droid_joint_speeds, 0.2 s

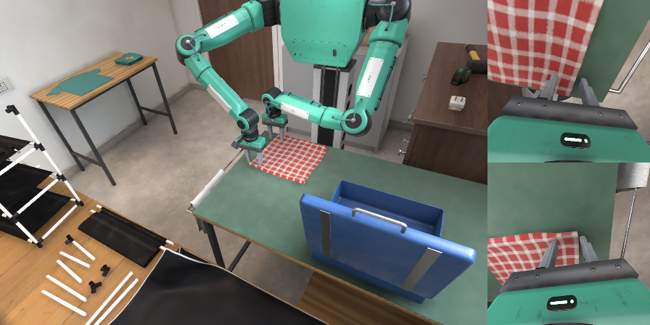R joints 82 30 -125 102 -108 51 -100, 490 -134 772, 0 6 -100, 1 -100 -6, 45. L joints 40 0 -92 99 40 -99 99, 292 -127 769, 0 6 -100, 3 -100 -6, 46. Torso joints 708. Base. Camera 1303 418 1610, -61 -46 -65, -52 85 -11

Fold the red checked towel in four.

[-0.02, -0.01, -0.01, -0.03, -0.01, -0.02, -0.01, 0.59, 0.00, 0.00, 0.00, -0.02, -0.01, 0.02, -0.01, 0.59, 0.000, 0.000, 0.000, 0.00]
